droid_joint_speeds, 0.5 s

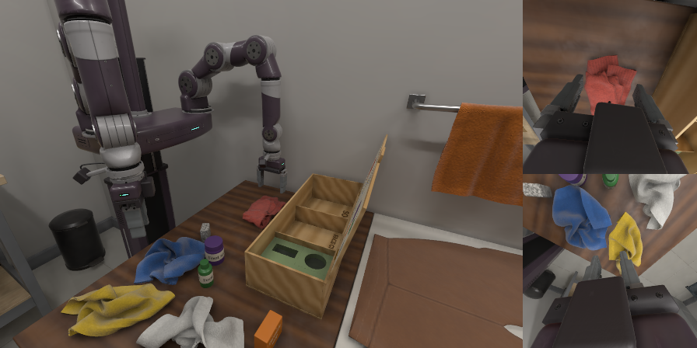R joints 26 43 -6 136 1 7 -73, 333 -318 191, 0 0 -100, 71 -70 0, 36. L joints 3 54 18 106 6 2 77, 399 207 77, 1 0 -100, 100 -7 1, 93. Torso joints 836. Base. Camera 813 -585 532, -46 79 -41, 87 50 -1

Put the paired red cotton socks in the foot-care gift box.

[0.00, 0.00, 0.00, 0.00, 0.00, 0.00, 0.00, 0.61, 0.04, 0.01, 0.01, -0.02, 0.04, 0.01, 0.02, 0.01, 0.000, 0.000, 0.000, 0.000]
